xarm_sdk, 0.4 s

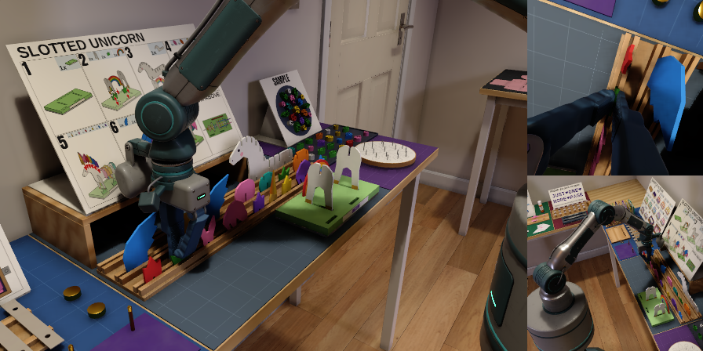R 658 157 36, 1 0 -100, 98 -18 0, 3. Base. Camera 245 666 471, 40 -82 -41, -90 -45 0
arm.set_servo_cartesian([658.0, 157.0, 35.9, 179.7, -0.3, 79.6])
arm.set_gripper_position(27)
base.move(0.0, 0.0, 0.0)

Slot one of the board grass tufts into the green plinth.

arm.set_servo_cartesian([657.6, 155.9, 57.5, 179.7, -0.3, 79.6])
arm.set_gripper_position(3)
base.move(0.1, 0.0, 0.0)
